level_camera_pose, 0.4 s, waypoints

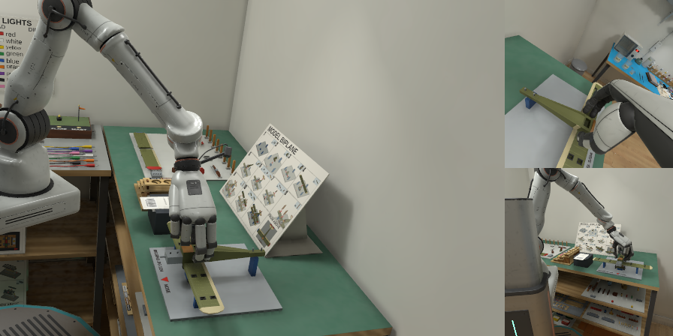R -27 692 1123, 4 100 8, 33 7 -94, 46, tips 21 33 177, 34 100 178, 9 101 178, -14 57 94, -30 56 84. Base. Camera 793, 6 38 92, 99 -16 0
R493673531504600508533507406046t500500500i500500500m500500500r500500500l500500500 B500500500

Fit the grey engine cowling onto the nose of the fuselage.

R493664531504600508532507406047
